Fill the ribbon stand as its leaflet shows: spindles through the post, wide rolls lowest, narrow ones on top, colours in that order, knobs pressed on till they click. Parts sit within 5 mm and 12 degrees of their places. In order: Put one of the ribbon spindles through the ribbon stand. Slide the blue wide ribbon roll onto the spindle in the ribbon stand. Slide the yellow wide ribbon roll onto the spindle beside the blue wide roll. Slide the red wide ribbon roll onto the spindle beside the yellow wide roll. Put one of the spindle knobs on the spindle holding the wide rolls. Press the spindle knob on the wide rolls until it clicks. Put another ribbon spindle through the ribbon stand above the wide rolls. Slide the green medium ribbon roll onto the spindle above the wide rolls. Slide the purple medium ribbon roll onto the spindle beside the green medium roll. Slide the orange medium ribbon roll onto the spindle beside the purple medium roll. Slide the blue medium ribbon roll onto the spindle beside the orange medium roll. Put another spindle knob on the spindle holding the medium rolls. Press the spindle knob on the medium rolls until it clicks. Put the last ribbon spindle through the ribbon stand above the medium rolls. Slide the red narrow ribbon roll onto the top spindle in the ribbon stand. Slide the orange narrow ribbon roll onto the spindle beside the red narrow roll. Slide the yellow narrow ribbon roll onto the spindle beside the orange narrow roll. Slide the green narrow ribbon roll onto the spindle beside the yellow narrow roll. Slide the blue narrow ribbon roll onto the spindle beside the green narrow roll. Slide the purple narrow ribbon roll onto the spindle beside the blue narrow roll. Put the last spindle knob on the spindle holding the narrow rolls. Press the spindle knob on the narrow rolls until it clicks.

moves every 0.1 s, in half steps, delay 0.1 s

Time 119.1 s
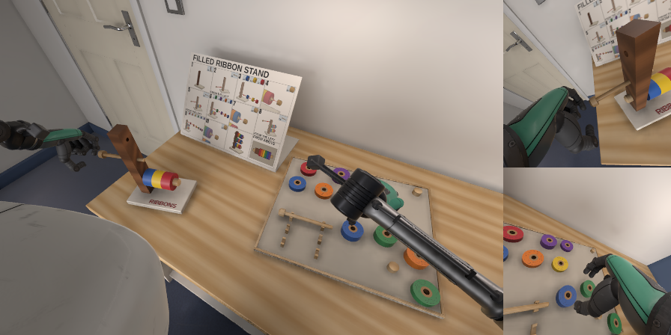C547 R564618329506600505583492555057t515511625i524583625m506583625r490540566l478539559e584579239 L384613374517598496475500403019t517477606i517429608m507456574r490460566l479461559e336572275

R573526483496524508500e505490476
R549538490498516506500
R526540495498510502500
R510534498
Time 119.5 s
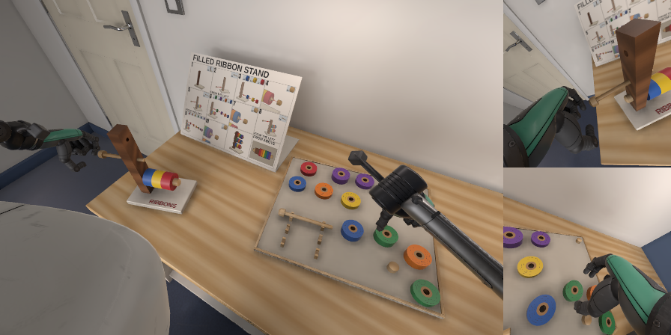C547 R580624325500600501592500538057t515511625i524583625m506583625r490540566l478539559e585578234 L384613374517598496475500403019t517477606i517429608m507456574r490460566l479461559e336572275

R500520500500502500500
hold
hold
hold
